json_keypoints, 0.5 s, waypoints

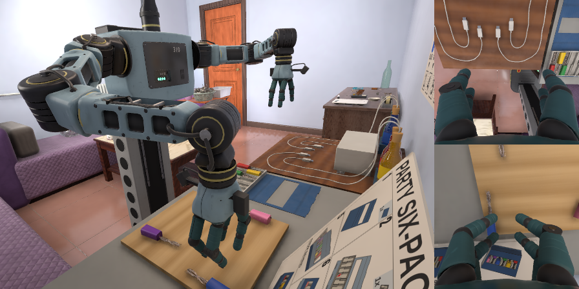R 553 -340 835, -1 1 -100, 7 100 1, 28, tips 19 -22 131, 19 22 131, -19 22 131, -19 -22 131. L 426 277 986, 0 0 -100, 0 -100 0, 112, tips 19 66 131, 19 -66 131, -19 -66 131, -19 66 131. Base. Camera 743 -597 1140, -55 76 -34, 82 57 -5
{"right": {"points": [553.9, -341.3, 954.8, 551.1, -363.6, 834.5, 554.3, -316.0, 835.1], "thumb": [18.6, -22.0, 131.3], "index": [18.6, 21.9, 130.8], "middle": [-18.6, 21.7, 131.4], "ring": [-18.6, -21.7, 130.6]}, "left": {"points": [426.5, 276.4, 1106.0, 426.4, 210.7, 985.9, 426.4, 342.4, 986.1], "thumb": [18.6, 66.1, 131.0], "index": [18.6, -66.1, 131.0], "middle": [-18.6, -66.1, 131.0], "ring": [-18.6, 66.1, 131.0]}, "base": [0.0, 0.0, 0.000]}

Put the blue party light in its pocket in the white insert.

{"right": {"points": [573.8, -380.4, 933.1, 571.9, -404.4, 813.1, 575.2, -356.5, 813.1], "thumb": [18.6, -21.9, 131.4], "index": [18.6, 22.0, 130.8], "middle": [-18.6, 21.6, 131.4], "ring": [-18.6, -21.1, 130.5]}, "left": {"points": [426.8, 276.9, 1105.9, 426.4, 211.1, 985.8, 426.4, 342.8, 985.9]}, "base": [0.1, 0.0, 0.000]}
